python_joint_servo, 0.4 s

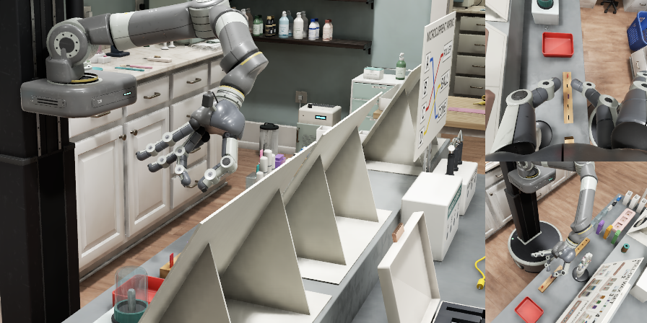R joints -23 76 -77 81 28 61 119, 660 -359 1048, -5 -62 -78, -100 -1 8, 17, tips 0 -22 176, 30 123 159, 0 19 178, -30 122 159. Torso joints 855. Camera 1469 -1715 1536, -44 85 -27, 88 47 2
arm.servo_j([-0.402, 1.333, -1.348, 1.422, 0.484, 1.065, 2.072])
arm.gripper.move(0.017)
arm.move_thumb(0.000, -0.022, 0.176)
arm.move_index(0.030, 0.123, 0.159)
arm.move_middle(0.000, 0.019, 0.178)
arm.move_ring(-0.030, 0.122, 0.159)
torso.move(0.855)

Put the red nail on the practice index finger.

arm.servo_j([-0.301, 1.414, -1.267, 1.407, 0.576, 0.935, 2.064])
arm.move_thumb(0.000, -0.021, 0.175)
arm.move_index(0.030, 0.125, 0.157)
arm.move_ring(-0.030, 0.125, 0.156)
